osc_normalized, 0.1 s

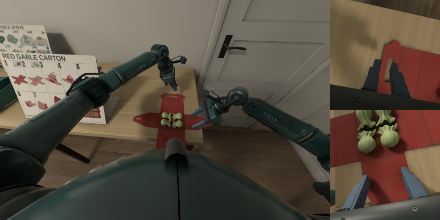R 418 -113 17, -1 58 -81, 100 1 0, 59. L 601 -11 68, 12 -37 -92, -99 -2 -12, 19. Base. Head 5 50. Camera 105 6 460, 64 5 -77, 8 -100 0

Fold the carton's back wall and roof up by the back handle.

[0.000, 0.000, 0.000, 0.000, 0.000, 0.000, -0.07, 0.009, -0.010, -0.061, 0.001, 0.024, -0.001, 0.65, 0.000, 0.000, 0.000, 0.000, 0.000]
